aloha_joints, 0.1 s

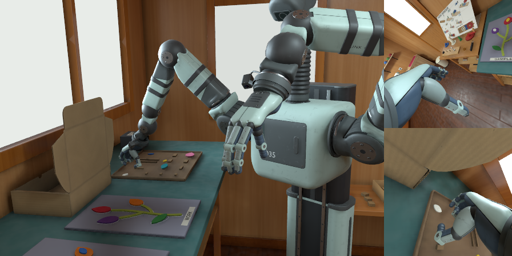R joints 152 26 -62 122 0 13 21, 233 -614 40, -1 -1 -100, 15 -99 1, 30, tips 12 10 91, 13 69 92, 6 36 62, -8 34 55. L joints 153 30 59 100 69 -19 -23, 503 164 292, 0 0 -100, -100 0 0, 81, tips 13 10 103, 18 -89 104, 3 -89 105, -11 -90 102. Torso joints 679. Base. Camera 971 526 475, -67 -71 -21, -72 69 -3
[2.672, 0.529, 1.035, 1.748, 1.212, -0.331, -0.397, 1.00, 0.013, 0.010, 0.103, 0.018, -0.089, 0.104, 0.003, -0.089, 0.105, -0.011, -0.090, 0.102, 2.654, 0.454, -1.084, 2.136, -0.002, 0.231, 0.366, 0.37, 0.012, 0.010, 0.091, 0.013, 0.069, 0.092, 0.006, 0.036, 0.062, -0.008, 0.034, 0.055, 0.679, 0.000, 0.000, 0.000]

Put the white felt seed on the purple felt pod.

[2.672, 0.530, 1.034, 1.751, 1.212, -0.330, -0.396, 1.00, 0.013, 0.010, 0.103, 0.018, -0.089, 0.104, 0.003, -0.089, 0.105, -0.011, -0.090, 0.102, 2.643, 0.526, -1.113, 2.076, -0.070, 0.251, 0.261, 0.37, 0.012, 0.010, 0.091, 0.012, 0.069, 0.092, 0.006, 0.036, 0.061, -0.008, 0.034, 0.056, 0.680, 0.000, 0.000, 0.000]
